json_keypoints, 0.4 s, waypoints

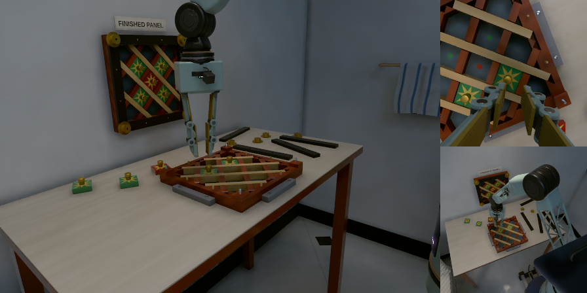R 702 272 98, 0 0 -100, 53 85 0, 29. Base. Camera 92 876 359, 64 -71 -29, -75 -66 -3
{"arm": {"points": [701.1, 271.8, 218.3, 688.6, 251.1, 98.2, 714.6, 292.6, 98.3]}, "base": [0.0, 0.0, 0.000]}

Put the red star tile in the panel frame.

{"arm": {"points": [825.4, 307.4, 223.6, 822.7, 278.1, 103.6, 828.1, 336.3, 103.5]}}
